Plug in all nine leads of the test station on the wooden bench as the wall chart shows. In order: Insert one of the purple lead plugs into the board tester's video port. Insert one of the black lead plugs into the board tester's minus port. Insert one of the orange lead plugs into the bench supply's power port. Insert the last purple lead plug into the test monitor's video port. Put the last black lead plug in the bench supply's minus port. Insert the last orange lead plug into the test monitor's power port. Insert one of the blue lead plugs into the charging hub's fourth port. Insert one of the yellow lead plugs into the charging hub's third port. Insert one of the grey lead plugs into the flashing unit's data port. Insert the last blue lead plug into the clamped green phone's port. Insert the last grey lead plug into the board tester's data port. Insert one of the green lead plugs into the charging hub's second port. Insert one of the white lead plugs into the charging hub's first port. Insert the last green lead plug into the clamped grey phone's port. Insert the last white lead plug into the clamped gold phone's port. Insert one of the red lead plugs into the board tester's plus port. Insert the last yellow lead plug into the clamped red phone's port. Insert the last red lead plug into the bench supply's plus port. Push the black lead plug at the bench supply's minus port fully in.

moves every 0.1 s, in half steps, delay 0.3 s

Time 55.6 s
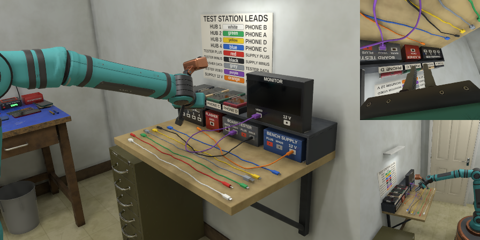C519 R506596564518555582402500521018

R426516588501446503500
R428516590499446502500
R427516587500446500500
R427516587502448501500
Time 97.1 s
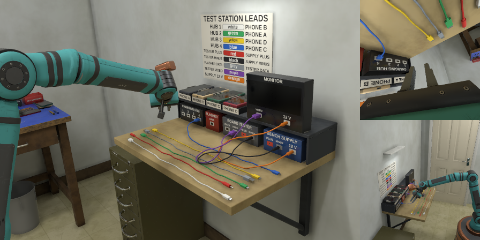C519 R475605599490563577401500487024

R470514503497448501500
R469526505498452499500
R473550510499462502500
R477572514499476502500
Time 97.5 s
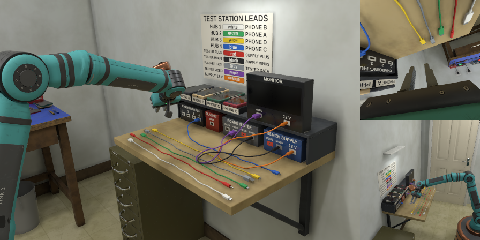C519 R471606599469564570409500459024

R484562511
R490536505
hold
R499498497
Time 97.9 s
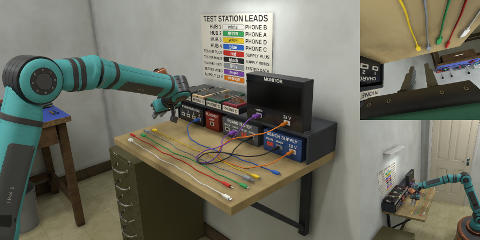C519 R466615602455564562419500441024

hold
hold
R492520509
R485542517
R482556522
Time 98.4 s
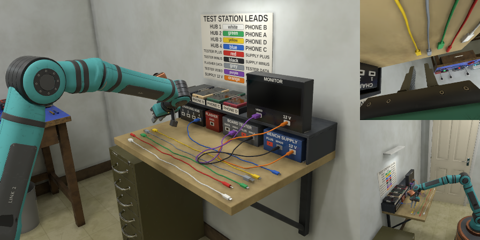C519 R466618602454564562420500441024

R485554517
R489538510
R493526503
R497514501
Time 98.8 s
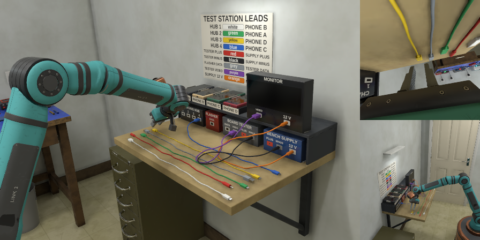C519 R464624605454564562420500441024

R499508497
hold
R499500497
R499498497500498500476
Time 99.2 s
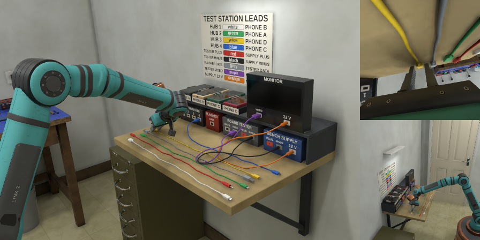C519 R463629606454564562420500441024

hold
hold
hold
R501494498500502500500
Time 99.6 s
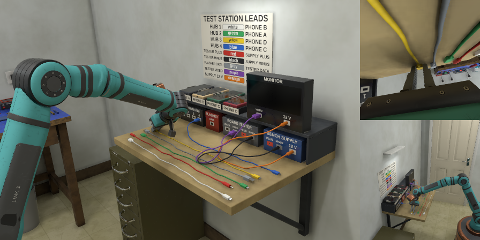C519 R463630606454564561420500440015

R501474498500508500500
R502452497500516500500
R504436493501528498500
R507436492501538498500
R511446493501546498500
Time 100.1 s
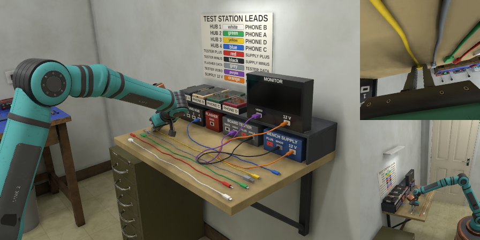C519 R463629606454564561420500440015

R516454496501548498500
R522464499501548498500
R525470501501548498500
R527476502500548500500
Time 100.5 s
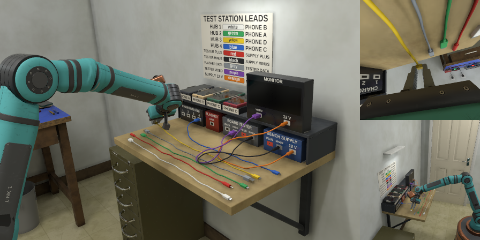C519 R464619605467564569410500457015

R528482503500548500500
R530484504501550498500
R531486502501550498500
R533488503499550497500
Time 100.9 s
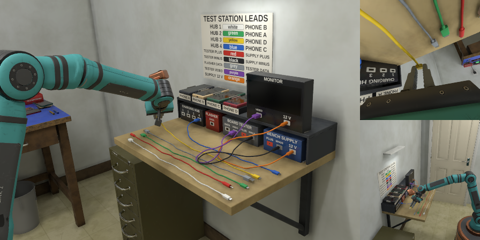C519 R468615605487564575401500483015

R533490503498548499500
R534492506498548499500
R536492505501548498500
R538492507501546498500
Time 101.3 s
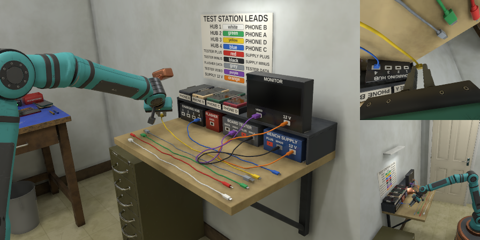C519 R473613606508564576401499511015

R538494507501546498500
R538496507501544498500
R539500505501542498500
R543504507501542498500
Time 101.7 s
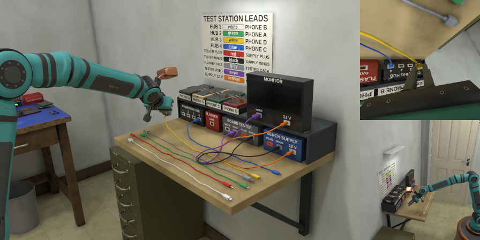C519 R478612607526565572406499534015

R550508507498546499500
R556510508500548500500
R559508510500550500500
R547506507501540498500
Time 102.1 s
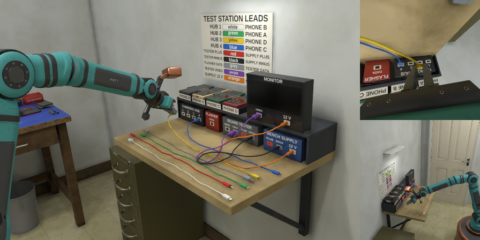C519 R485612609545564562419500558015

R528502503
R513498498
hold
hold
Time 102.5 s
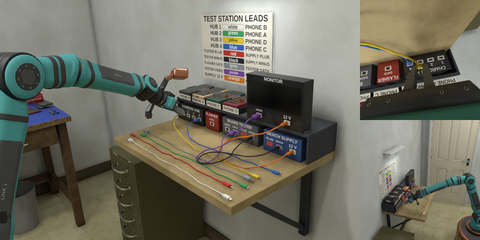C519 R494614610557565550435499576015

hold
R507518509501502498500
R515536518
R520548526502502497500
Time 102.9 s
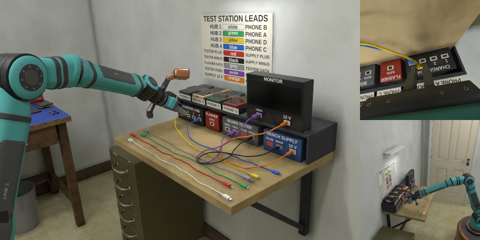C519 R496615611562564546440500580015

R522542525
R521522520
R518508513
R514500511
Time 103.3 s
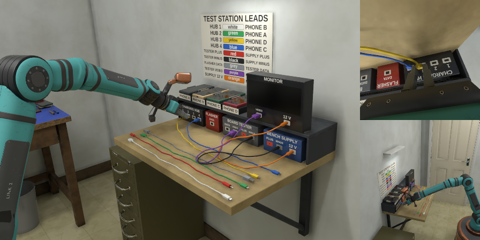C519 R498619613562564545441500581015

R512498507
R509496505
R510496503
R509496505
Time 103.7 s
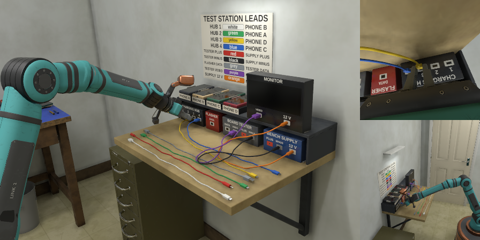C519 R501623617563563546441500581015

R510496506
R512498507
R514498508
R515498509
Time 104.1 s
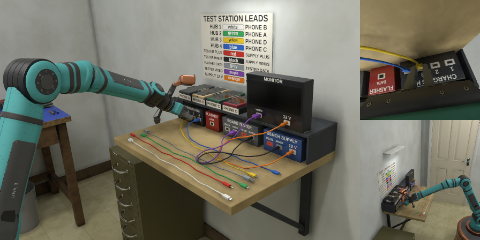C519 R503623618563563546441500581015

R515498509
hold
R510498503
hold
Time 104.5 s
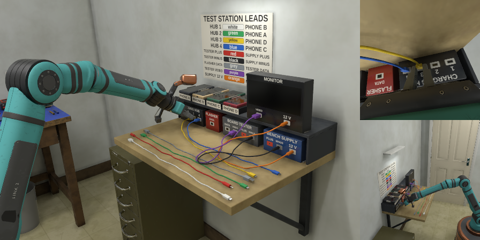C519 R504623619563563545441500581015

hold
R503498499
R498498496
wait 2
R499498495
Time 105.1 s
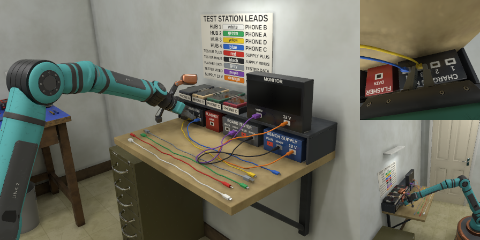C519 R504623619562564545441500581015

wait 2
R500498496500500500500
R500498496500500500510
R499498497500500500509
R499496497
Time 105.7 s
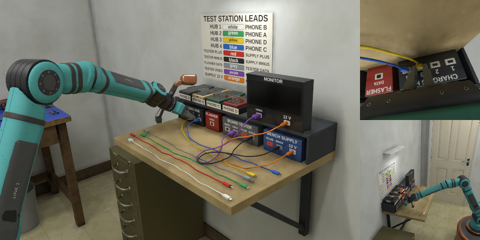C519 R504623619563562546441500581015

hold
R496494495
R481480484
R464462471
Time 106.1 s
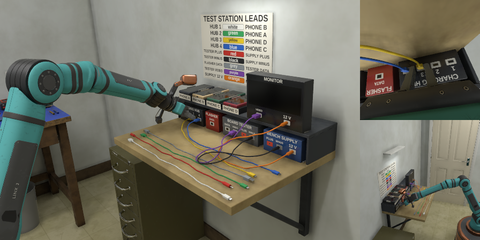C519 R504623619563562546441500581024

R440438452
R424424440500498500500
R418428439500484500500
R420438447499470502500
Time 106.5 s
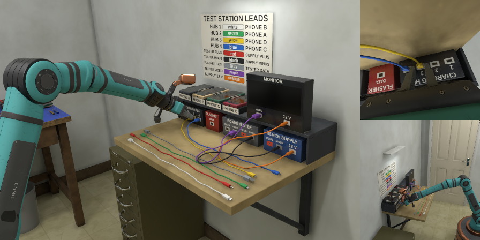C519 R502621617563562546441500581024

R435458461499460502500
R448472474499456502500
R460484481499458502500
R467488485500458500500
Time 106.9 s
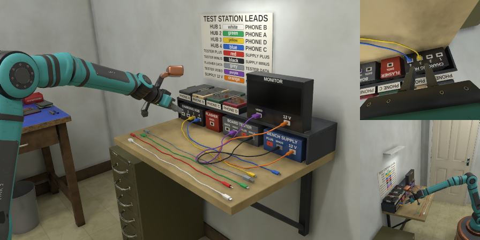C519 R489610608560562550436500576024

R471490487502460501500
R471490490502458501500
R471490490502458501497
R471494490500456500500
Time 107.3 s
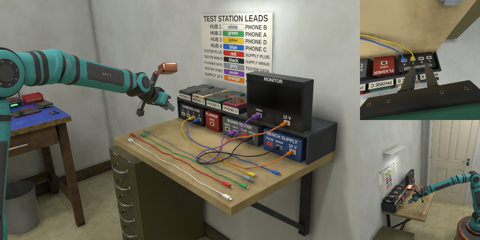C519 R481606604546563562419500559024

R468494490500452500500
R470494491500450500500
R468494490502448501500
R470494491502450501500
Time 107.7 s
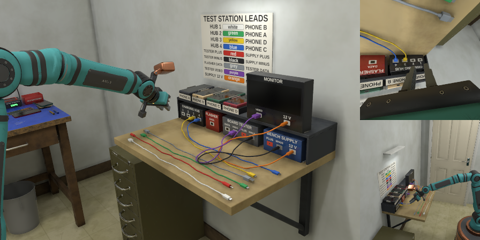C519 R476606603530563571408500538021

R469496489499450502500
R468496490499450502500
R469496489499448502500
R469496489500448500500
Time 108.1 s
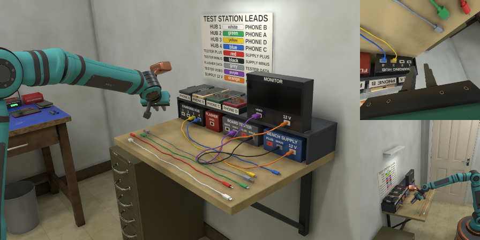C519 R472605601509563577401501511021

R468500490500448500500
R468504490499450502500
R468508490499450502500
R468514490497450501500
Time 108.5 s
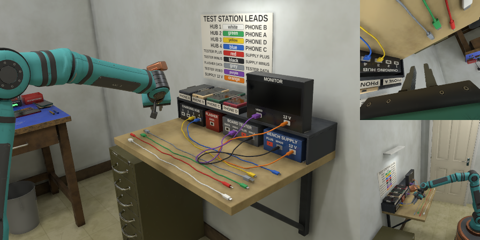C519 R467605600487564576402500482021

R466526494498450499500
R470552503497462501500
R475572511499476502500
R484564511499488502500
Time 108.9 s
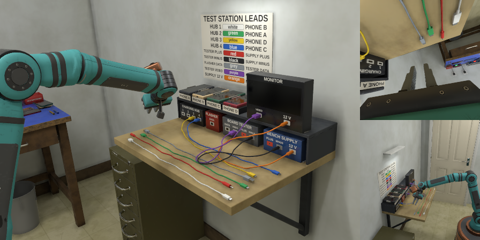C519 R461606599466564569410501456021

hold
hold
hold
hold
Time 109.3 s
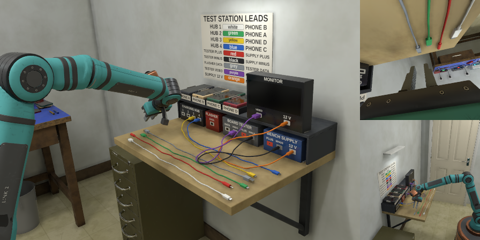C519 R457616600455564562419500441021

R499498497
R495510501
R489532507
R486550512
R488554512
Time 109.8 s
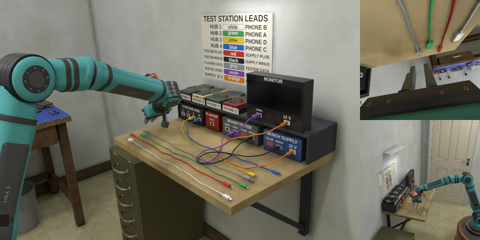C519 R457618601454564561420500440021

R490544508
R493532503
R496522500
R498512499
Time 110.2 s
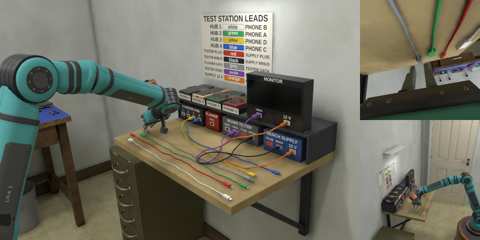C519 R455625603454564561420500440021

R499504497
hold
R499498497500500500479
hold
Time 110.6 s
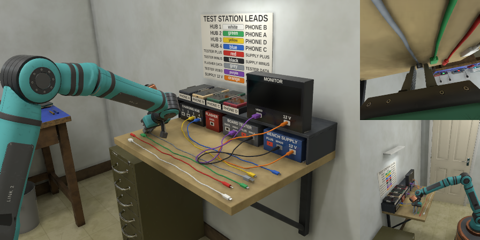C519 R454629603454564561420500440021

hold
hold
R501494498
R501476498500506500500
